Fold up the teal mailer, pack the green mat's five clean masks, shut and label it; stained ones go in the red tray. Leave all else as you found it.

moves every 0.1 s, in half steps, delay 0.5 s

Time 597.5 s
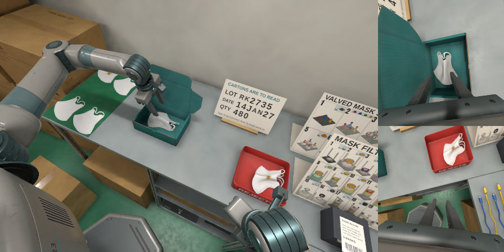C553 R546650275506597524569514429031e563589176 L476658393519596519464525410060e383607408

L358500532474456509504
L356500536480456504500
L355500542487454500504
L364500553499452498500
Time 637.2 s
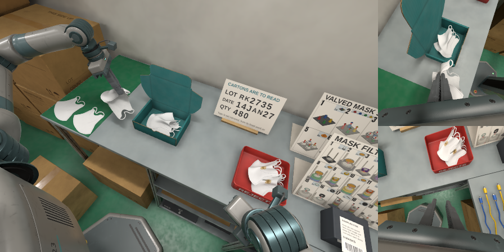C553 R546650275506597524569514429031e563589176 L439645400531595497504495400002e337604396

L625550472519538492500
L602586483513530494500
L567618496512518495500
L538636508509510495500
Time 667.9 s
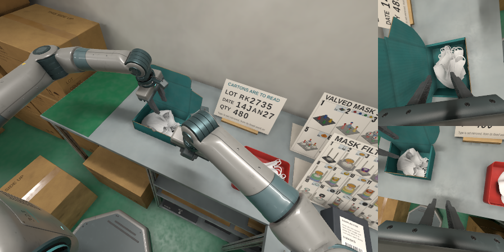C553 R510649330496597525592514462031e562588243 L478654393521596517462524411060e382604393

R499412631516474492495 L415440586464508470497
R496410630516474492500 L430446597469506471500
R495410629516474492500e455468590 L454460601472504476500
R492416631514476491500e447468593 L497500578482504484500
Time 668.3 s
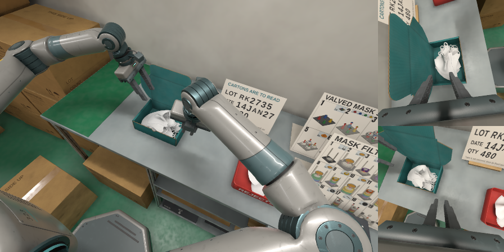C553 R509636349496595531596512476015e559582256 L464641400535594500462514409051e362603397

R486426634514478491491e440470599 L534540547
R473448637e429478611 L541548518
R459468638507492496500e421488618 L529534504500498500497
R446484638e409496625 L513512500502498499500
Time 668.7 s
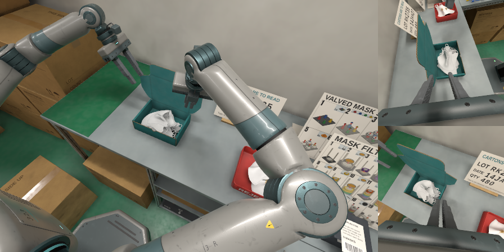C553 R509621373494592538599510492009e552576273 L451631416551584480459502409048e346608397

R439492631e405500618
R453496596
hold
R491500520
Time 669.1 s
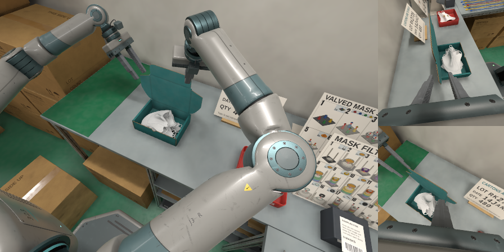C553 R506612391493591541600507502000e544572285 L455636422553581475458499409048e350611397

hold
hold
hold
hold
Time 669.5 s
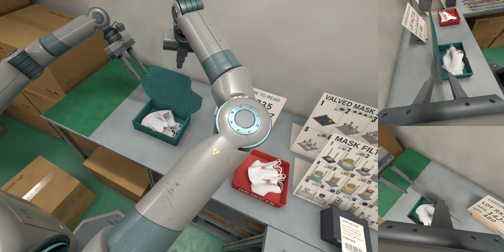C553 R498610410493590542600507503000e531571302 L456637422554581476459500409045e351612397

hold
hold
hold
hold
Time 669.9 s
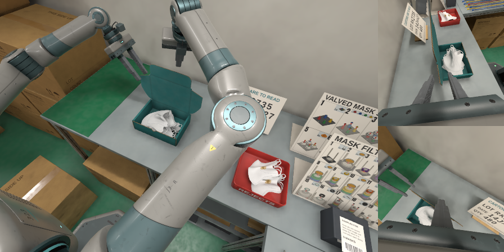C553 R497610412493590543600506503000e528571304 L456637422554581476459500409045e351612397

hold
L501498494
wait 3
L521528488
L542560478500500500495
L558584470e539542497
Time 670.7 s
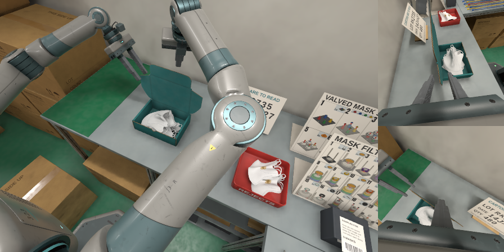C553 R497611412493590543600506503000e529571304 L456637422554581476459500409045e351612397

L560588469
L549574475
R499504496 L537554479500500500460
R499540496 L523532486
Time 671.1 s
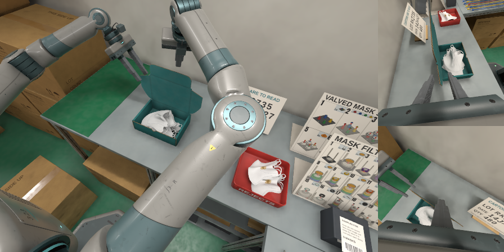C553 R497610412493590543600506503000e529571304 L458640421554581476459500409040e352614397

R498576494 L511516491
R496568485494500502500
R490534475489498506500
R480502454481492508500e495498504
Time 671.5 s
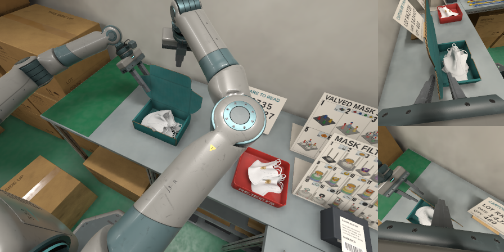C553 R497611412493590543600506503000e529571304 L466652417554581476459500409025e356619397

R471494433475486508500e496490501
R466508424471482509500e495496504
R466528424469480510500
R470546436469478510500
